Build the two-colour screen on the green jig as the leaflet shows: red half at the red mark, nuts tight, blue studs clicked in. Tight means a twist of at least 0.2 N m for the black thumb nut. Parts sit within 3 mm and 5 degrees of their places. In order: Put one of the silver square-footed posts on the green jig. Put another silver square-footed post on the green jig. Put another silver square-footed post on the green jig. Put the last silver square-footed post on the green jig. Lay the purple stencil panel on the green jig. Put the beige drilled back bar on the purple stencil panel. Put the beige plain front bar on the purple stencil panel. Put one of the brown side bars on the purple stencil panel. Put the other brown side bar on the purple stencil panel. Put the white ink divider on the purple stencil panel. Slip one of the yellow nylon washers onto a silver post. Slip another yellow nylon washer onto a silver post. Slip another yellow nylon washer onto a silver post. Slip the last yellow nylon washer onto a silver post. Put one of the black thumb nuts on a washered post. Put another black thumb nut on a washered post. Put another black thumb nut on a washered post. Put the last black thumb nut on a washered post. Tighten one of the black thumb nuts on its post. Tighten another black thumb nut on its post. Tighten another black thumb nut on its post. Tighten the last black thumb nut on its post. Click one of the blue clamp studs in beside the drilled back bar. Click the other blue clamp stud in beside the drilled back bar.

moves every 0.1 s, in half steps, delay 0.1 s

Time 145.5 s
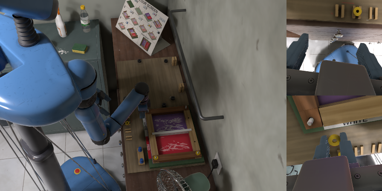C551 R503871512499600500514500401023e453832454 L453865520557582501502500400094e340830518

R540492536
R522496518
R507498505
hold
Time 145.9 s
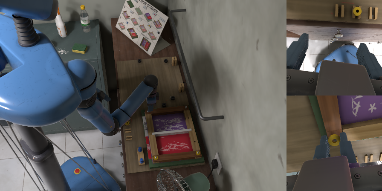C551 R512869521499600500514500401023e461829463 L453865520557582501502500400094e340830517

hold
hold
R487504498
R478506497
R482508497
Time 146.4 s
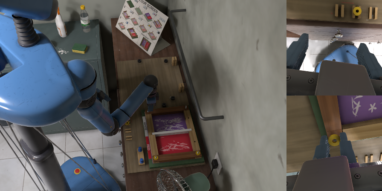C551 R511869521500600500514500401023e460829462 L453865519557582501502500400094e340830517

R493510500
R500514500
R500514500
R500508500
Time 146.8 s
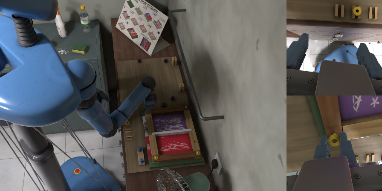C551 R509872521500600500514500401023e459830461 L452865519557582501502500400094e340830517

R500502500
hold
hold
R500510500
R500520500500500500515
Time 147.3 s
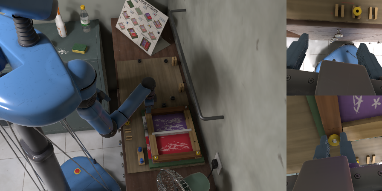C551 R509873521500600500514500401023e459830461 L453865519557582501502500400094e340830517

hold
R500504500
R500500500
hold
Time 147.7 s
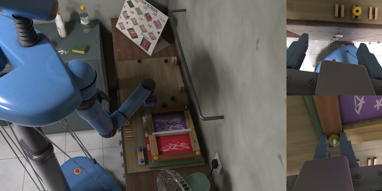C551 R509876521500600500514500401028e458830461 L453865519557582501502500400094e340830517

hold
R497498498 L497498500
R483488493 L484494498
R466480486 L467488494
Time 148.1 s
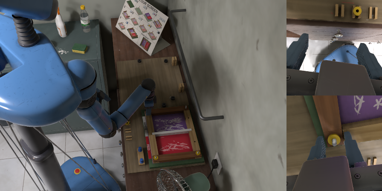C551 R509875520500600500514500401038e458830460 L452865520557582501502500400094e340829517

R439488471 L450484491
R414504458 L440480491
R404510452 L447482492
R409510452 L463488493
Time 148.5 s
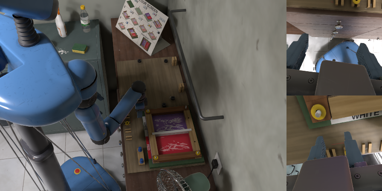C551 R494874513500600500514500401038e450833452 L441861518557582501502500400094e330826518

R429510459 L482494497
R450508470
R474504484
R492502497
